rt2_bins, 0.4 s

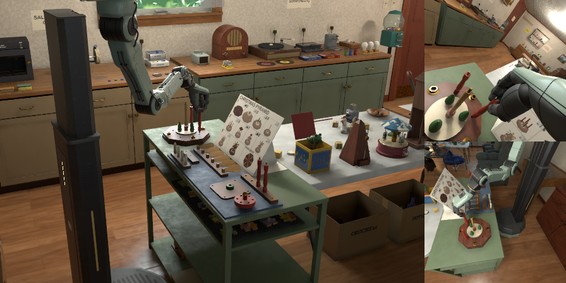R 634 382 975, 9 -1 -100, 96 25 8, 7, tips 19 43 149, 31 68 149, 8 69 150, -14 52 67. Base. Camera -529 -1707 1772, 47 79 -38, 86 -51 1

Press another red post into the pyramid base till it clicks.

0 128 130 125 128 128 128 255 128 128 128 128 128 128 128 128 128 128 128 128 128 128 128
